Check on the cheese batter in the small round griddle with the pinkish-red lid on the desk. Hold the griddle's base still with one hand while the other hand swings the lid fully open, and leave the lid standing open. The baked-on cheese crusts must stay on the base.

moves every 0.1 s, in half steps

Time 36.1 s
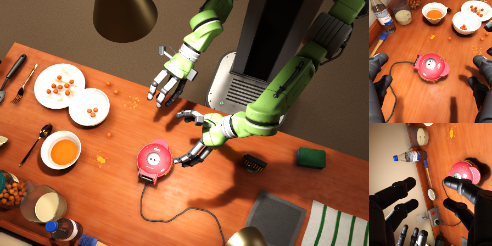C569 R480729356446557439538582543039t518472647i518527646m482527646r482473646e538723462 L497728324424566502506504600120t518568646i518432647m482432647r482568647e593688383

R502546501e500542500 L502546501e497542496
R502548501e500544500 L501548503e499544497
R502546501e500544500 L503546504500500500500e499544497
R501542503e499542497 L503540502e499542497
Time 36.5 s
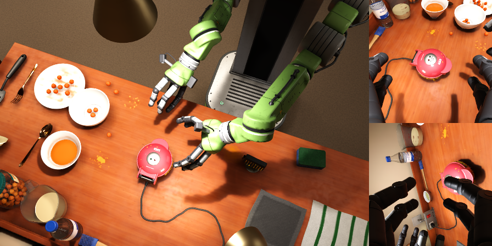C569 R480740356446557438538582543039t518472647i518527646m482527646r482473646e538732462 L497738324425566502506504600120t518568646i518432647m482432647r482568647e593698383

R503540504e499542497 L502538501e497540496
R503540502e499542497 L502540501e497540496
R502540501e499542497 L502542501e499542497
R502540501e499542497 L502540501e499542497
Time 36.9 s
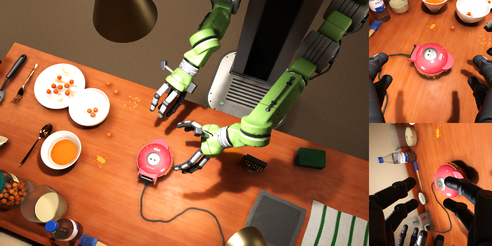C569 R480749356446557438538582543039t518472647i518527646m482527646r482473646e538741462 L497748324425566502506503600120t518568646i518432647m482432647r482568647e593707383

R502540501e499542497 L502538501e499540497
R502538501e499542497 L503536504e499540497
R502538501e499542497 L503536504e499540497
R502540501e499542497 L502540501e499540497
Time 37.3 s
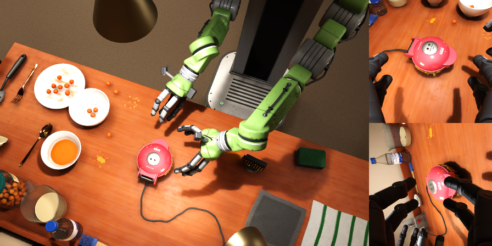C569 R480758356446557438538582543039t518472647i518527646m482527646r482473646e538751462 L497757324425566502506504600120t518568646i518432647m482432647r482568647e593716383

R502540501e499542497 L502540501e499540497
R502538501e499542497 L502540501e499540497
R502540501e499542497 L502540501e499540497
R501540503e500540500 L503540502e499542497
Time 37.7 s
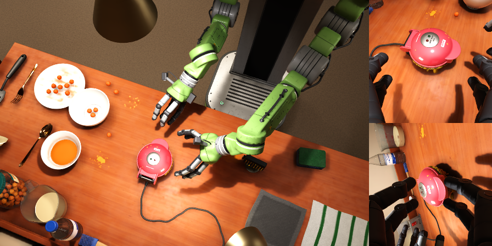C569 R480767356446557438538582543039t518472647i518527646m482527646r482473646e538760462 L497766324425566502506504600120t518568646i518432647m482432647r482568647e593725383

R503538504e500540500 L503538502e499540497
R503532502e497540496 L501532503e499536497
R502522501e498534492 L501522503e499532497
R500510500e498520495 L502510501e499518497
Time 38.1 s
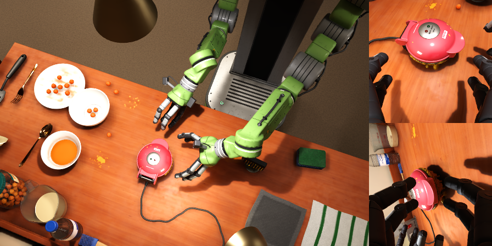C569 R480775356446557439538582543039t518472647i518527646m482527646r482473646e538768462 L497773324425566502506504600120t518568646i518432647m482432647r482568647e593734383

hold
hold
hold
hold
hold
